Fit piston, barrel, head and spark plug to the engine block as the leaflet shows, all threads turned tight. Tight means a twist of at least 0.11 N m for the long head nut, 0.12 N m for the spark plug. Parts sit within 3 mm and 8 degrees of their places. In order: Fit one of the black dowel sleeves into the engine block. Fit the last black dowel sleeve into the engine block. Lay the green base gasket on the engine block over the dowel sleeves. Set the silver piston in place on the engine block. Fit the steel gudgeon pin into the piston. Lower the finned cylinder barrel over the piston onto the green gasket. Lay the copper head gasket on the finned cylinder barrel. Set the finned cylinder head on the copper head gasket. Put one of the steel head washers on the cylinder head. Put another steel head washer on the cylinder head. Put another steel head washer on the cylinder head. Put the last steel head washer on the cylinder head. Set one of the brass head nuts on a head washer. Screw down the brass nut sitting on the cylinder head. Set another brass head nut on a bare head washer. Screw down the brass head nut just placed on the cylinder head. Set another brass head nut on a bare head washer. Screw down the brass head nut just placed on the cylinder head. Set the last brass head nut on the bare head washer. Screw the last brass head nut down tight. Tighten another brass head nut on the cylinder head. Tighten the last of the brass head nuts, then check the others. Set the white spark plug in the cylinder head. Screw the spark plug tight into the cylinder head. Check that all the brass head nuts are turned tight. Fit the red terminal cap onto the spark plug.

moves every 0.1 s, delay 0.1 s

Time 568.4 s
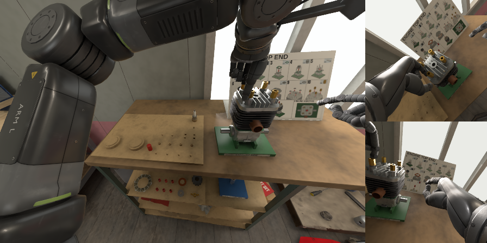C539 R592555306468583547530462587000t533578594i529610621m505540564r490538559l478537555e625519187 L544539324500600500458500409013t515472625i514432626m506457574r490459566l478461559e456503308 E525530

L505499519
L478499523e480504506
L465499512e468501505
L469499494e473498501
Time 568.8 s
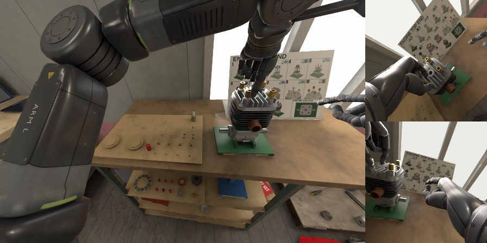C539 R591555306468582547530462587000t533578594i529610621m505540564r490538559l478537555e623519187 L548539329500600500458500409013t519473625i515434625m506457574r490459566l478461559e458505309 E525530

L492499480e495496497
L520499476e521493493
L532499487
L527499505
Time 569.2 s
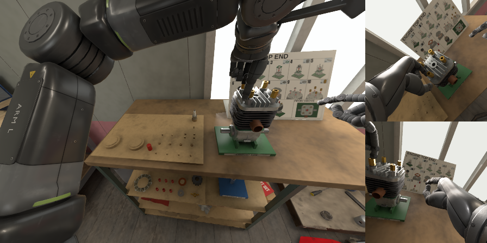C539 R592555306468582547530462587000t533578594i529610621m505540564r490538559l478537555e624519187 L546539324500600500458500409014t515472625i514430626m506457574r490459566l478461559e459503307 E525530

L504500519
L478499524
L465498512
L470499493
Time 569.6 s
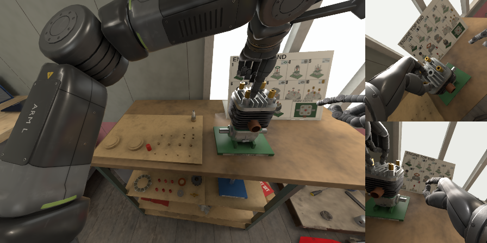C539 R591555306468582547530462587000t533578594i529610621m505540564r490538559l478537555e623519188 L545539330500600500458500409016t520476625i515434625m506457574r490459566l478461559e454505310 E525530

L492499480e495493495
L520499476
L531499487
L527500505
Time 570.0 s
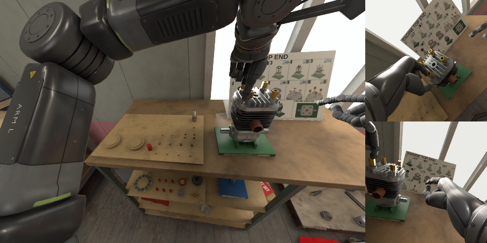C539 R592555306468582547530462587000t533578594i529610621m505540564r490538559l478537555e624519187 L546539324500600500458500409014t515472625i514430626m506457574r490459566l478461559e459503307 E525530

L513499515
L503499512
L498498504
hold
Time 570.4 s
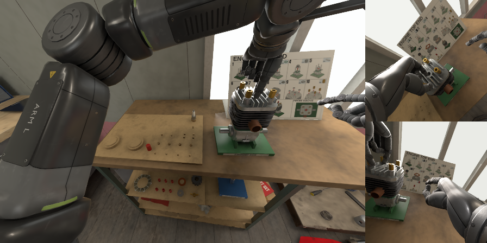C539 R591555306468582547530462587000t533578594i529610621m505540564r490538559l478537555e624519187 L551539327499600500458500409012t515472625i515434625m506457574r490459566l478461559e462504308 E525530

hold
hold
hold
L482499507
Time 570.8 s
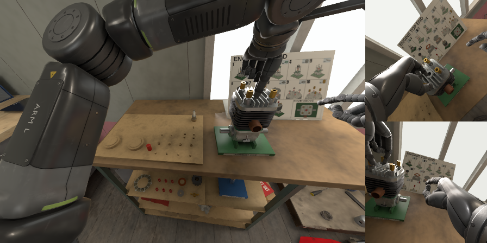C539 R591555306468582547530462587000t533578594i529610621m505540564r490538559l478537555e624519187 L551539327500600500458500409012t515472625i515434625m506457574r490459566l478461559e462504308 E525530

L467499512e469502506
L466499502e469499503
L478499487
L506499476
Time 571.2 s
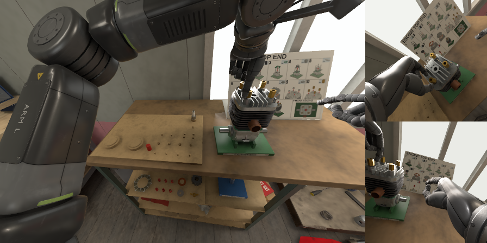C539 R591555306468582547530462587000t533578594i529610621m505540564r490538559l478537555e624519187 L542539330500600500458500409013t516474625i515434625m506457574r490459566l478461559e453504309 E525530

L527499479
L531499497500500500500
L519499513
L491499523e492504504
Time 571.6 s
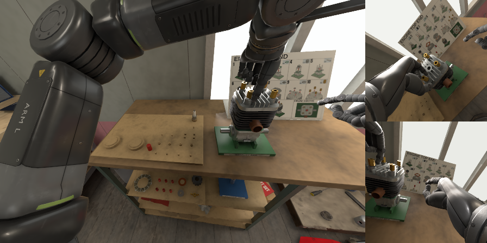C539 R591555306468582547530462587000t533578594i529610621m505540564r490538559l478537555e624519187 L549539323500600500458500409012t515472625i515433626m506457574r490459566l478461559e460503307 E525530

L469499519
L466498502
L478499487
L507499476
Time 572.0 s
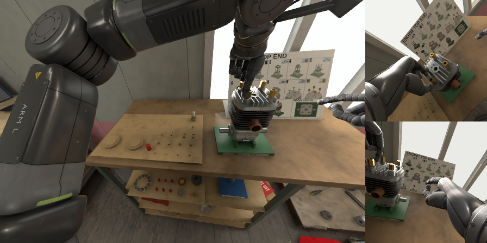C539 R591555306468582547530462587000t533578594i529610621m505540564r490538559l478537555e624518187 L541538329500600500458500409012t515473625i515434625m506457574r490459566l478461559e452504309 E525530

L528499479
L531499496
L518500513e518502499
L490499523e492503504
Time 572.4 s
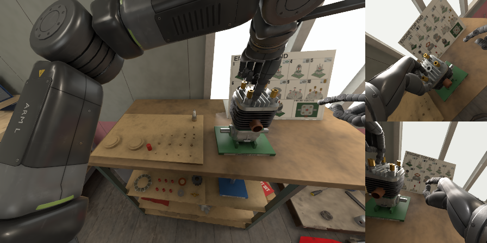C539 R591555306468582547530462587000t533578594i529610621m505540564r490538559l478537555e623519187 L550539324500600500458500409012t515472625i515434625m506457574r490459566l478461559e461503308 E525530

L469498520
L467498502
L478499487
L507499476
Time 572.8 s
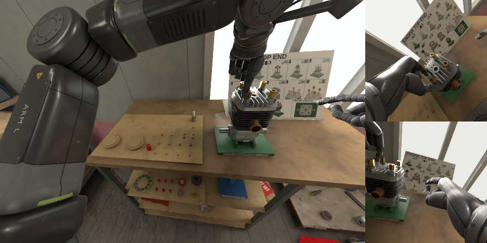C539 R591555306468582547530462587000t533578594i529610621m505540564r490538559l478537555e624519187 L542539330500600500458500409013t516474625i515434625m506457574r490459566l478461559e453505310 E525530

L528499479
L531500496e530497494
L518500512
L490498523
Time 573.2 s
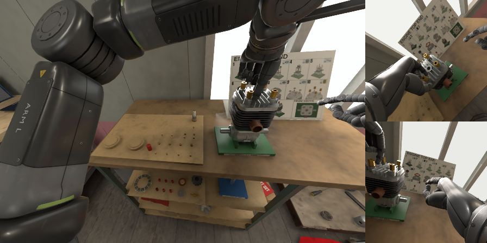C539 R591555306468582547530462587000t533578594i529610621m505540564r490538559l478537555e624519187 L549539323500600500458500409012t515472625i515433626m506457574r490459566l478461559e460503307 E525530

L469499520
L467498503
L479499487
L507499476e509492493
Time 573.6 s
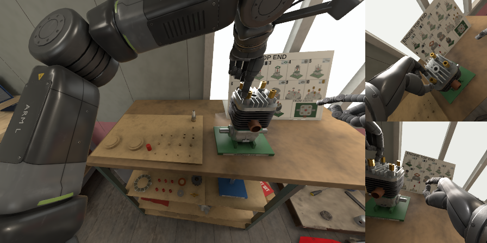C539 R591555306468582547530462587000t533578594i529610621m505540564r490538559l478537555e624519187 L542539330500600500458500409013t516473625i515434625m506457574r490459566l478461559e453505310 E525530

L528499479
L530499496
L518499512
L490499523
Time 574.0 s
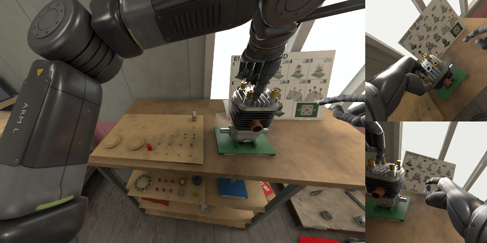C539 R591555306468582547530462587000t533578594i529610621m505540564r490538559l478537555e623519187 L550539324500600500458500409012t515472625i515434625m506457574r490459566l478461559e460503308 E525530

L469499520
L467498502e471499503
L478499487
L507499476
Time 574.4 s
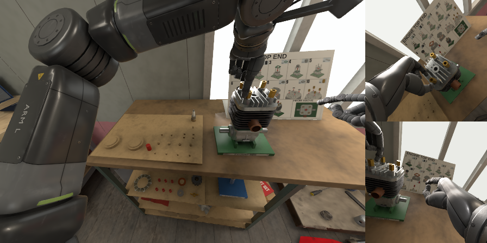C539 R591555306468582547530462587000t533578594i529610621m505540564r490538559l478537555e624518187 L542539330500600500458500409013t516473625i515434625m506457574r490459566l478461559e453505310 E525530

L528499479
L531499497
L518500513
L490499523e492504504
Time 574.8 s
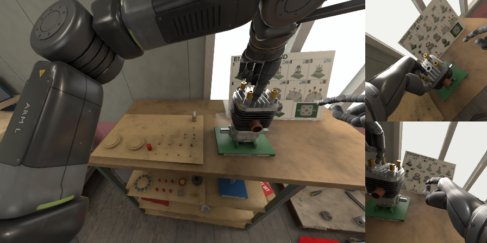C539 R591555306468582547530462587000t533578594i529610621m505540564r490538559l478537555e623519187 L550539324500600500458500409012t515472625i515434625m506457574r490459566l478461559e461504308 E525530

L469499519
L466498502
L479498487
L507499476
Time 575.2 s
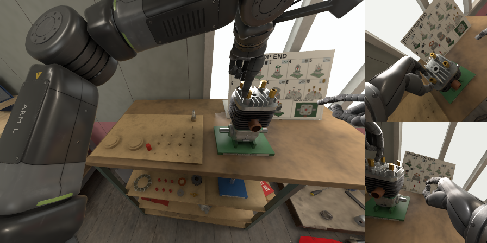C539 R591555306468582547530462587000t533578594i529610621m505540564r490538559l478537555e624518187 L541539329500600500458500409012t515473625i515434625m506457574r490459566l478461559e452504309 E525530

L528499479
L530500497
L518499513e518501498
L490499523
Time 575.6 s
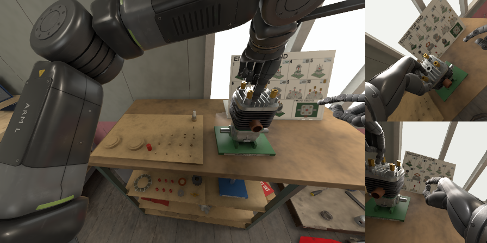C539 R591555306468582547530462587000t533578594i529610621m505540564r490538559l478537555e624519187 L549539323500600500458500409012t515472625i515433626m506457574r490459566l478461559e460503307 E525530

L470498519
L474499505
L490499494
L505499487
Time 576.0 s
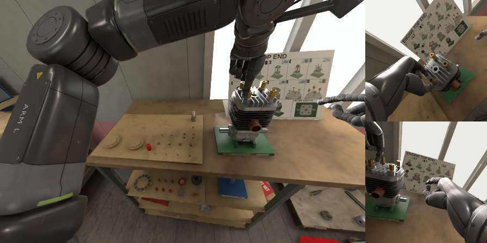C539 R591555306468582547530462587000t533578594i529610621m505540564r490538559l478537555e624518187 L543539330500600500458500409013t516474625i515434625m506457574r490459566l478461559e454504309 E525530

L509499490
hold
L500499498
hold
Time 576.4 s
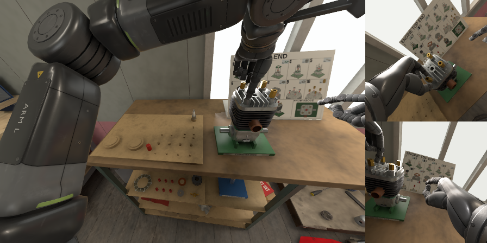C539 R591555306468582547530462587000t533578594i529610621m505540564r490538559l478537555e624519187 L546539326500600500458500409012t515472625i515434625m506457574r490459566l478461559e456504308 E525530

hold
hold
L499499500500496500500t500502500i500499500
L499499500500492500500
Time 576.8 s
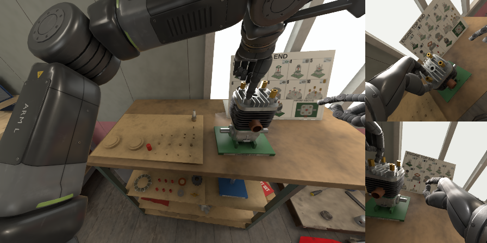C539 R591555306468582547530462587000t533578594i529610621m505540564r490538559l478537555e624519187 L546539326500600500458500409012t515472625i515434625m506457574r490459566l478461559e457503308 E525530

L498498500500487500500
L498498500500484500500
L498499499501483500500e513491491
L498499499501484500500
